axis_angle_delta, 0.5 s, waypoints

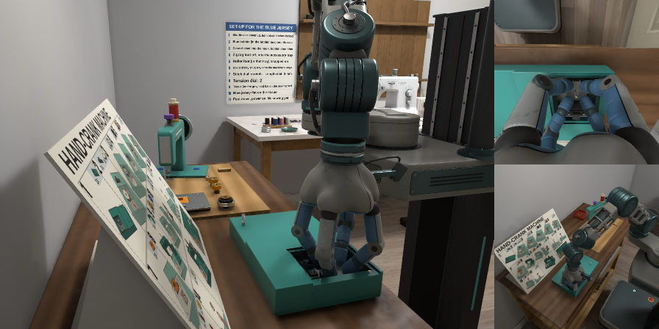R 393 356 35, 0 0 -100, 70 71 0, 22, tips 0 -21 157, 20 0 157, 0 20 156, -21 0 156. Base. Camera 657 812 324, -26 -93 -26, -96 27 0

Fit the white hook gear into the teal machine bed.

position: 0.1 -0.1 0.0; rotation: -0.06 -0.95 -0.31 0.1; gripper: 3.4; thumb: 0.0 -0.7 0.1; index: 0.8 0.0 0.1; middle: 0.0 0.8 0.1; ring: -0.7 0.0 0.1
base: 0.0 0.0 0.0
